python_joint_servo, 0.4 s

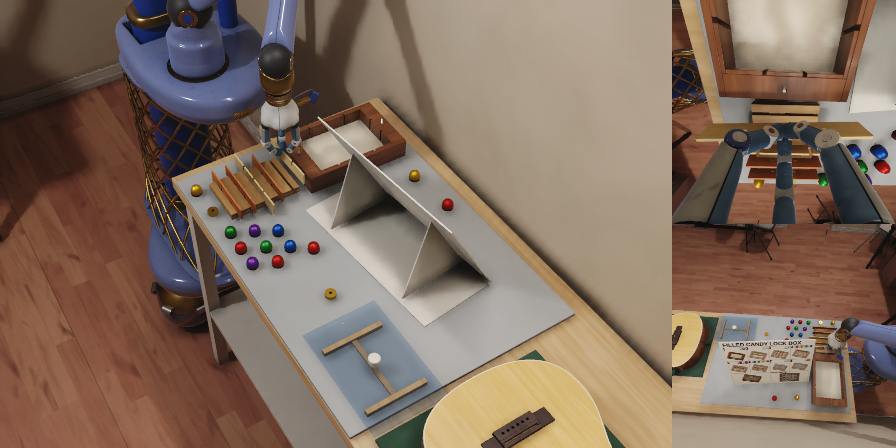R joints -59 43 -69 122 53 54 -12, 438 32 103, 0 1 -100, 87 -49 -1, 0, tips 0 -6 145, 5 2 145, -9 6 146. Torso joints 532. Base. Camera 1756 -648 1441, -57 36 -73, 53 85 0
arm.servo_j([-1.028, 0.756, -1.207, 2.127, 0.930, 0.945, -0.209])
arm.gripper.move(0.000)
arm.move_thumb(0.000, -0.006, 0.145)
arm.move_index(0.005, 0.002, 0.145)
arm.move_middle(-0.009, 0.006, 0.146)
torso.move(0.532)
base.move(0.000, 0.000, 0.000)

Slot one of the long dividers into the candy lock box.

arm.servo_j([-1.098, 0.683, -1.204, 2.128, 0.843, 0.923, -0.364])
arm.gripper.move(0.029)
arm.move_thumb(0.000, 0.017, 0.129)
arm.move_index(-0.023, -0.013, 0.119)
arm.move_middle(0.022, -0.013, 0.119)
